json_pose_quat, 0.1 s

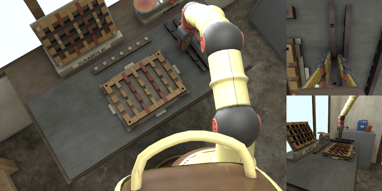R 693 -36 55, -1 0 -100, 46 -89 0, 21. Camera 73 235 1479, 28 -3 -96, -15 -99 -1
{"arm": {"position": [0.693, -0.036, 0.055], "rotation": [0.000, 0.971, 0.239, -0.003], "gripper": 0.021}}

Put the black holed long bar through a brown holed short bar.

{"arm": {"position": [0.693, -0.037, 0.052], "rotation": [0.001, 0.971, 0.239, -0.001], "gripper": 0.000}}
